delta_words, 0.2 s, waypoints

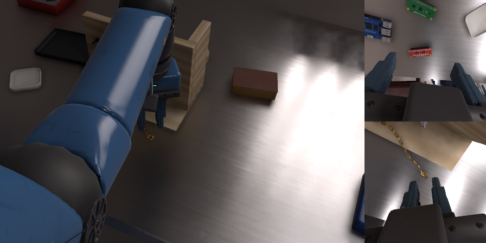R -35 480 436, 0 100 0, 97 0 24, 24. L -461 400 575, 0 100 0, 88 0 -47, 94. Base. Camera 532, 4 74 67, 100 -5 0

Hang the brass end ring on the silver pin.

R down 8 ccw 1 L right 0 B500500500
